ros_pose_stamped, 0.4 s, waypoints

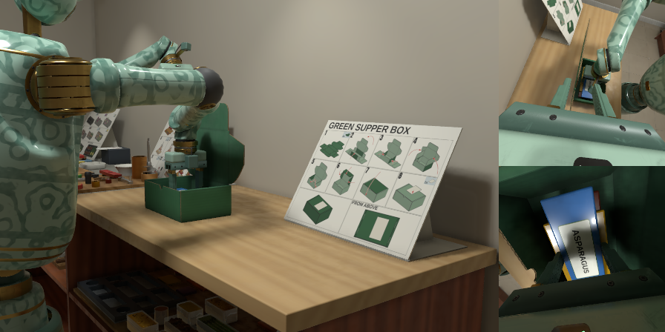R 504 31 54, 1 0 -100, 100 -5 0, 69. L 583 150 332, -3 -71 -70, -100 4 0, 40. Base. Camera -249 -1223 327, 61 78 -13, 79 -62 0
right_pose: {position: {x: 0.5038, y: 0.0314, z: 0.0541}, orientation: {x: 0.725, y: 0.689, z: 0.003, w: 0.000}}
right_gripper: {position: 0.0691}
left_pose: {position: {x: 0.5826, y: 0.1501, z: 0.3323}, orientation: {x: 0.639, y: -0.667, z: 0.266, w: 0.278}}
left_gripper: {position: 0.0405}
base: {forward: 0.0000, left: 0.0000, turn_left: 0.000}

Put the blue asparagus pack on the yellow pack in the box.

right_pose: {position: {x: 0.5037, y: 0.0308, z: 0.0520}, orientation: {x: 0.728, y: 0.686, z: 0.003, w: 0.000}}
right_gripper: {position: 0.0811}
left_pose: {position: {x: 0.5833, y: 0.1503, z: 0.3317}, orientation: {x: 0.639, y: -0.666, z: 0.267, w: 0.277}}
